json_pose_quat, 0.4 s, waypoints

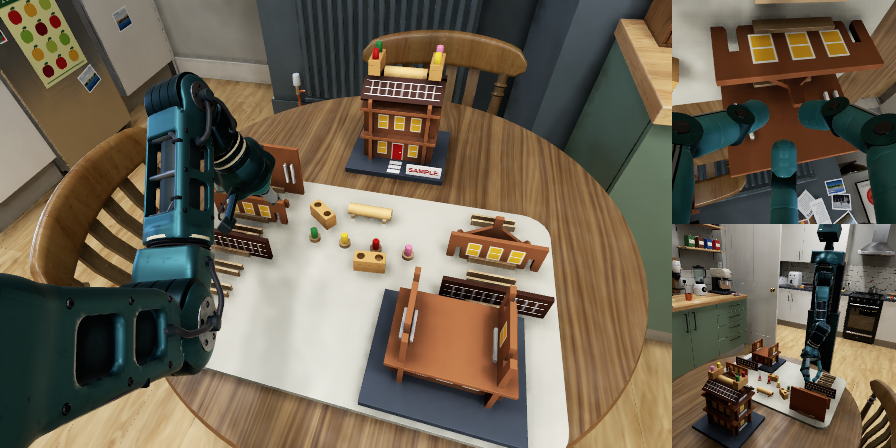R 593 84 128, 57 20 -80, 39 79 47, 24, tips 0 -21 153, 17 10 153, -17 10 152. Base. Camera 100 -176 588, 66 15 -74, 17 -98 -5
{"arm": {"position": [0.593, 0.084, 0.128], "rotation": [0.262, 0.265, 0.910, 0.184], "gripper": 0.024, "thumb": [0.000, -0.021, 0.153], "index": [0.017, 0.010, 0.153], "middle": [-0.017, 0.010, 0.152]}, "base": [0.000, 0.000, 0.000]}

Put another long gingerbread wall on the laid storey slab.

{"arm": {"position": [0.610, 0.106, 0.117], "rotation": [0.141, 0.024, 0.985, 0.098], "thumb": [0.000, -0.020, 0.153], "middle": [-0.018, 0.010, 0.153]}}
